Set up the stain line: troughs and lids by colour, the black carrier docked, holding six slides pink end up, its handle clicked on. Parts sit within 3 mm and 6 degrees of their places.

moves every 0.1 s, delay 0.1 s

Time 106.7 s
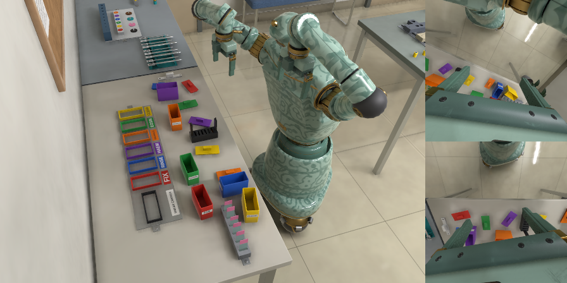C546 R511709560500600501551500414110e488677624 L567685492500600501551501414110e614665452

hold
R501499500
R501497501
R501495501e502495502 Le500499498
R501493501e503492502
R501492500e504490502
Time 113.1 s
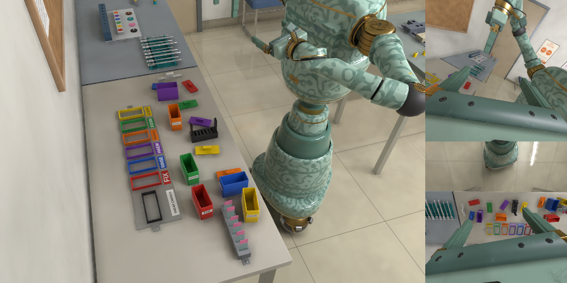C546 R511649560500600501552500414110e510610630 L545646520445501584579469552110e639658445

L467499429557469464500
L473516423558469463500
L481532422557469463500
L492547425556469464500
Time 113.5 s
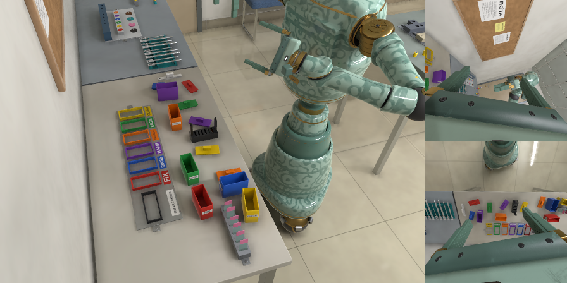C546 R511649560500600501552500414110e510610630 L531645492410486542524405521110e647662445

L505559432554468466500
L517568440552467467500e519504504
L528572452548467468500e517503504
L538572463543468468500e515501504
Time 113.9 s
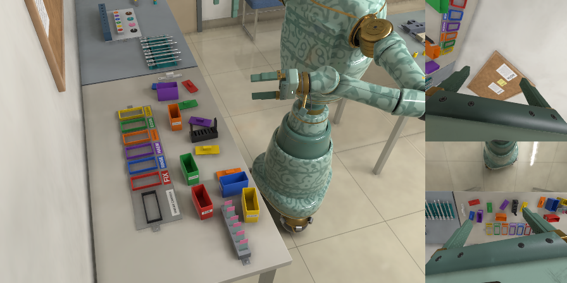C546 R511649560500600501552500414110e510610630 L532668464402519498485417446110e655663447

L547569474539468469500e515498504
L553563484535469470500e512498504
L557556493531471471500e512498504
L558547499526473472500
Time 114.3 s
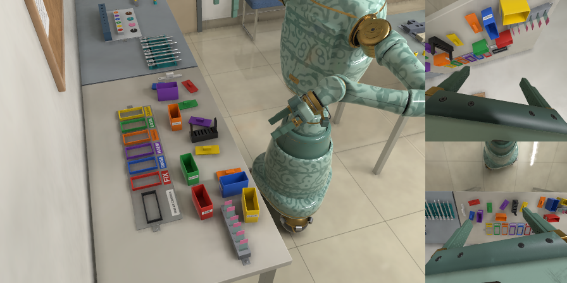C546 R511649560500600501552500414110e510610630 L550697452426564482495468405110e662663449

L557538504522475473500
L555530507518478475500
L551523509515481477500
L546516510512483479500
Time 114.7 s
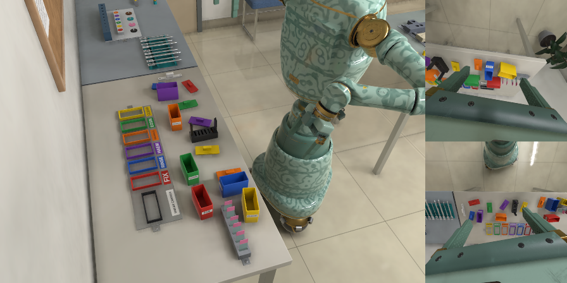C546 R511649560500600501552500414110e510610630 L574713453461591487524497403110e666660450

L541511510510486481500
L535508509508489483500
L529505507506491486500
L522502505504493490500
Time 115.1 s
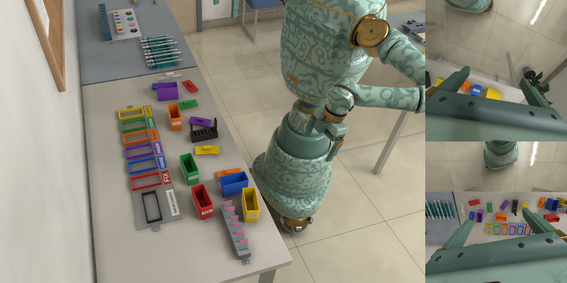C546 R511649560500600501552500414110e510610630 L591719457488599496544502410110e668658451

L515501504502495493500
L509500503501497495500
L504500502
hold
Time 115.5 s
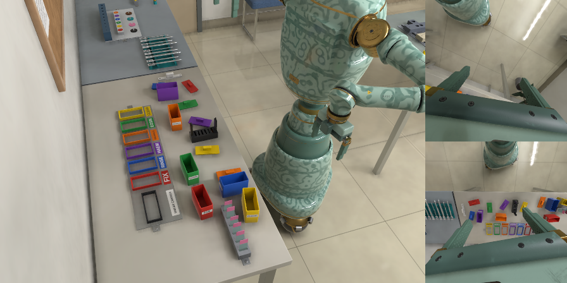C546 R511649560500600501552500414110e510610630 L598719459499600500552500414110e669658451

L501500500
hold
hold
R501500500
R502501498499500499500
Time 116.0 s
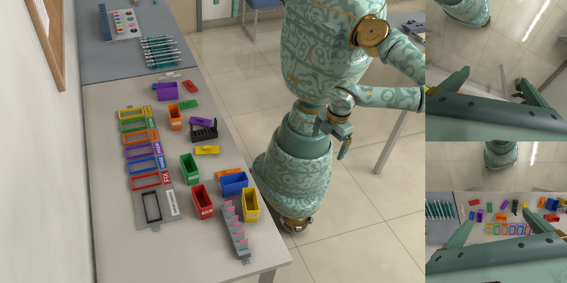C546 R511649560500600501552500414110e510610630 L598719459500600500552500414110e669658451

R504503496498501498500
R506504493496501496500e498503501
R508506491495502494500e498503501
R511506488494503493500e497505501
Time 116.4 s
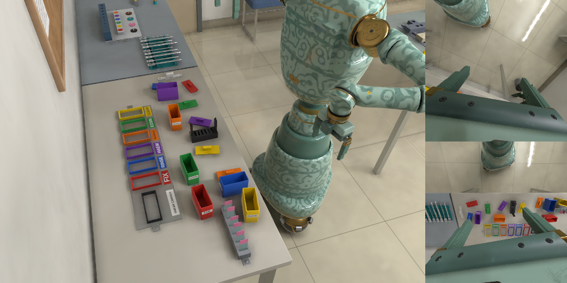C546 R513650558503600498551496414110e510611630 L598719459500600500552500414110e669657451

R515507486493504491500e495508500
R519507483491505488500e495508501
R522506480490506485500e494510502
R525504478489508483500e494511502
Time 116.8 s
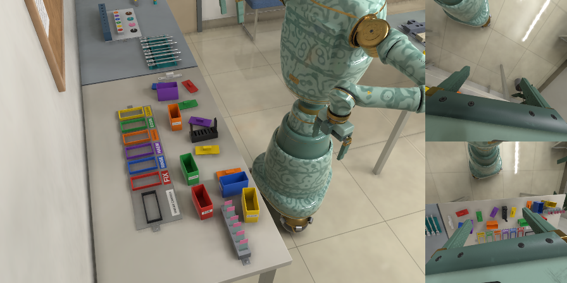C546 R519653552516598487544481412110e508614630 L598719459500600500552500414110e669658451

R529501476489511480500e493513502
R531496474489513476500e493513502
R532491472489516472500e492516503
R531485472490518468500e492517503
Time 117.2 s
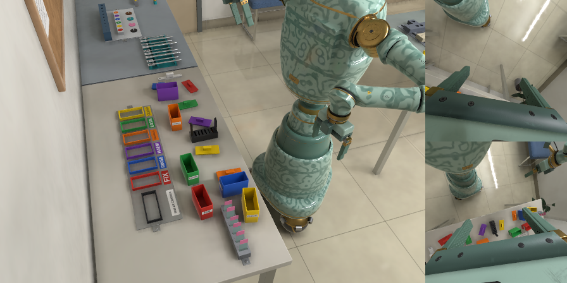C546 R530654542539587469522459412110e505618630 L598719459500600500552500414110e669657451

R528479472492520464500e492518504
R523473471494523460500e493517504
R516468471497525456500e493519504
R506466472500526453500e493520504
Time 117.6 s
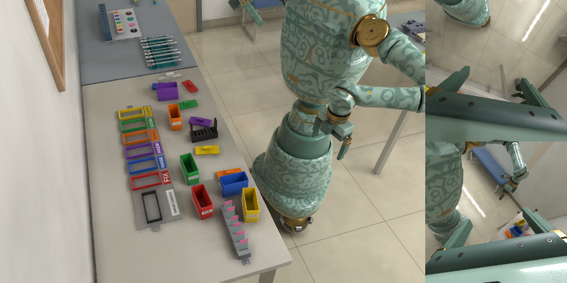C546 R541647531561561449480450416110e502625631 L598719459500600500552500414110e669657451

R494466473503527449500e493522505
R482469475505528446500e494522504
R470477477508528444500
R459487479511528443500
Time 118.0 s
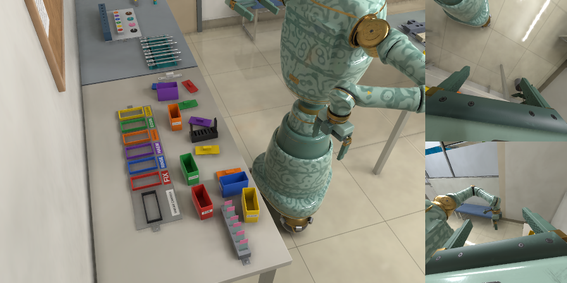C546 R541632518561513422422495438110e500633633 L598720459500600500552500414110e669658451

R451499483513528441500
R446514488514528440500
R445530494516528441500
R447545501518528443500
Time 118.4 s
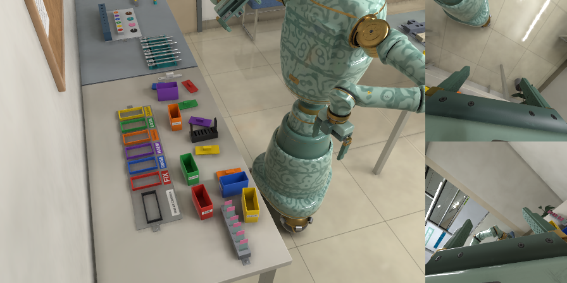C546 R521631510525493403433570477110e498642635 L598719459500600500552500414110e669658451

R453558508519529444500e499520506
R463567516520529447500e499523506
R472574525521528450500e500521507
R482577532522528454500e501518506
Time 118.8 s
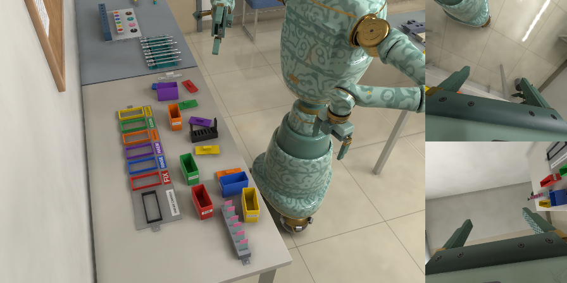C546 R502654513486517402504599516110e498650638 L598719459500600500552500414110e669657451

R493576538523527459500e501516506
R503572544524526463500e501514507
R511567548524524467500e502514505
R516558550524523471500e502511506
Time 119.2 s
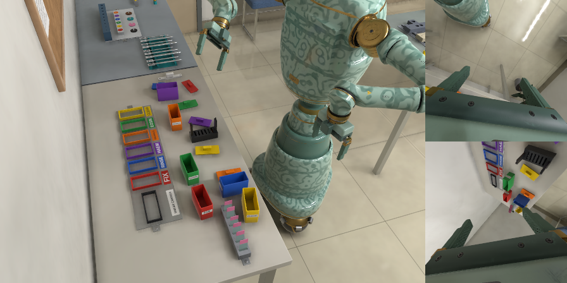C546 R498685528474559423567568530110e498657641 L598720459500600500552500414110e669658451

R520550551524520475500e503511503
R522543550524517479500e502511503
R522535547523515483500e501510504
R521527544521513486500e502510502
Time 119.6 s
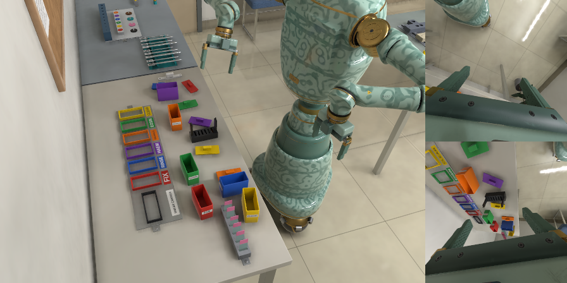C546 R506707549483588455593529522110e499662644 L598719459500600500552500414110e669657451

R519520541519511489500e502507503
R518516537517508491500e502506503
R516512532515506493500e501506502
R512508526512505495500e501505502
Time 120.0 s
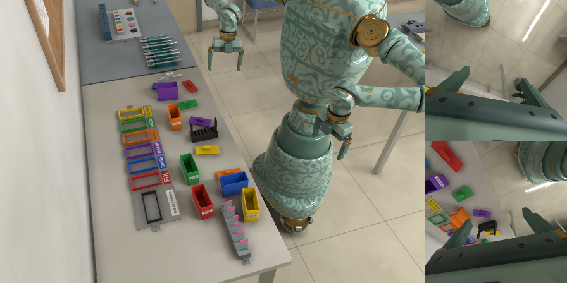C546 R513716567494598483599508511110e500666646 L598719459500600500552500414110e669657451

R510506521510504496500e501504501
R507504516507503497500e501501502
R505502511505502498500e501501500
R503501506503501499500
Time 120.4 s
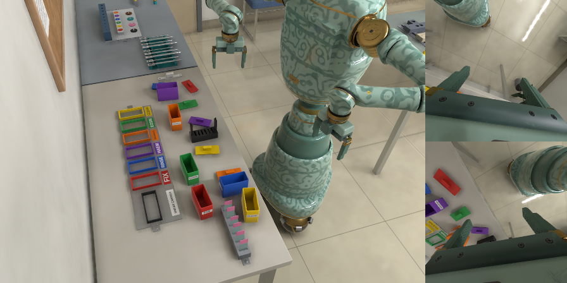C546 R518719576499600497600501506110e501668648 L598719459500600500552500414110e669658451

hold
hold
hold
hold
B502502500
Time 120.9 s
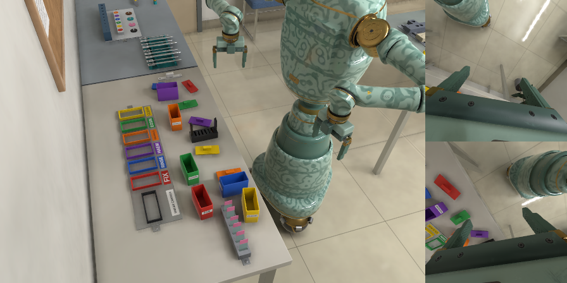C546 R518719577500600500600500505110e501668647 L598719459500600500552500414110e669657451

B505504500
B508507500
B511510501
B514513501
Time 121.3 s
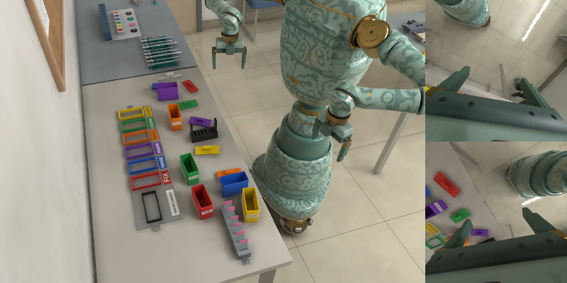C546 R517719574500600500600500505110e500668645 L597719456500600500552500414110e668657449

B517515501
B519518501
B522520501
B524522501
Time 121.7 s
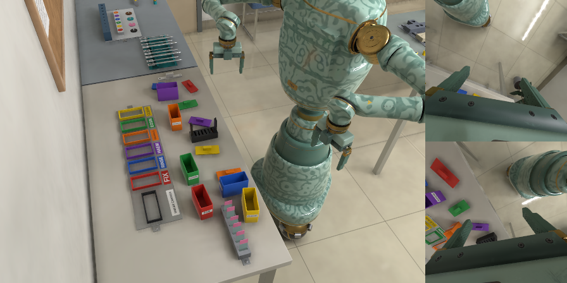C546 R515719566500600500600500505110e497668636 L595719448500600500552500415110e666657440

B527524501
B529525502
B530526502
B531528502
